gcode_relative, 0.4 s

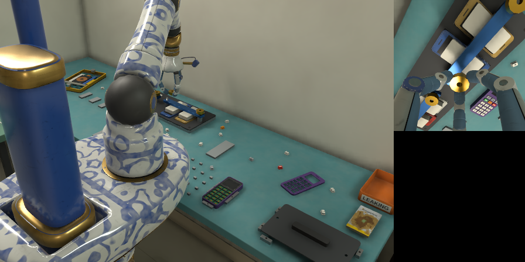R 544 326 896, 0 -2 -100, -99 -12 0, 25, tips 0 -20 147, 18 10 146, -18 11 147. Base. Camera -438 -591 1516, 67 54 -51, 64 -77 2

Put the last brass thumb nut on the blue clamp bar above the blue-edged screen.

G91 G1 X3.4 Y26.9 Z-14.4 A-0.2 B0.0 C7.6 S10.1
